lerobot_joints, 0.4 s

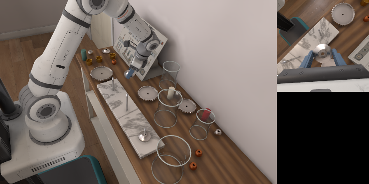R joints -12 30 107 21 59 37, 493 162 173, -31 25 -92, 62 78 1, 56. Torso joints 480. Base. Camera 117 -595 865, 36 62 -70, 89 -45 6
{"j1.pos": -12.0, "j2.pos": 30.4, "j3.pos": 107.2, "j4.pos": 21.1, "j5.pos": 59.2, "j6.pos": 36.7, "grip.pos": 51, "t1.pos": 480.4, "forward.pos": 0.0, "left.pos": 0.0, "turn_left.pos": 0.0}

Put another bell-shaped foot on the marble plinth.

{"j1.pos": -3.2, "j2.pos": 25.0, "j3.pos": 111.2, "j4.pos": 17.3, "j5.pos": 62.7, "j6.pos": 31.0, "grip.pos": 47, "t1.pos": 480.3, "forward.pos": 0.0, "left.pos": 0.0, "turn_left.pos": 0.0}
